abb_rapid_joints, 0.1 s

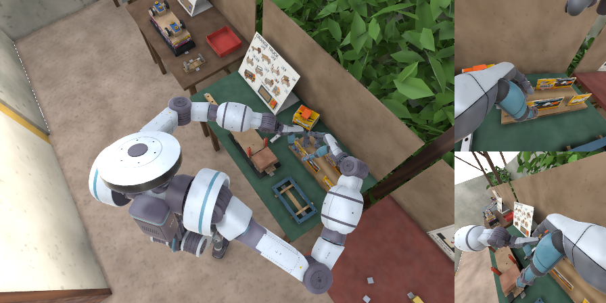R joints -21 57 49 113 112 -69 13, 448 -505 330, 0 76 -65, 100 0 0, 79, tips 21 -10 153, 22 125 154, 8 54 93. L joints 80 -4 -93 79 60 -33 65, 532 -483 132, -41 -50 -77, -79 62 2, 33, tips 21 -30 153, 30 -86 155, 6 -83 155. Torso joints 543. Base. Camera -184 -426 1574, 37 20 -91, 30 -95 -9
T_ROB_R: MoveAbsJ [-21.2,57.2,49.3,112.6,112.0,-68.7,13.0], vmax, fine, tool0;
T_ROB_R: g_MoveTo 79.4;
T_ROB_R: Set_thumb [21.0,-10.0,152.8];
T_ROB_R: Set_index [21.7,125.3,154.2];
T_ROB_R: Set_middle [8.5,54.2,92.8];
T_ROB_L: MoveAbsJ [79.7,-3.7,-93.1,78.7,60.2,-33.0,64.6], vmax, fine, tool0;
T_ROB_L: g_MoveTo 33.4;
T_ROB_L: Set_thumb [21.3,-30.4,153.5];
T_ROB_L: Set_index [29.9,-85.5,155.0];
T_ROB_L: Set_middle [6.0,-83.0,154.8];
Set_torso [543.1];
Set_base [0.0,0.0,0.0];

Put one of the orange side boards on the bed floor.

T_ROB_R: MoveAbsJ [-21.2,57.2,49.3,112.7,111.9,-68.6,13.1], vmax, fine, tool0;
T_ROB_R: g_MoveTo 79.7;
T_ROB_R: Set_index [21.6,125.6,154.1];
T_ROB_L: MoveAbsJ [78.2,-6.8,-93.2,74.3,58.4,-32.1,64.4], vmax, fine, tool0;
T_ROB_L: g_MoveTo 25.2;
T_ROB_L: Set_thumb [22.3,-36.4,152.5];
T_ROB_L: Set_index [29.9,-77.5,154.0];
T_ROB_L: Set_middle [6.0,-80.0,153.8];
Set_base [0.0,0.1,0.0];
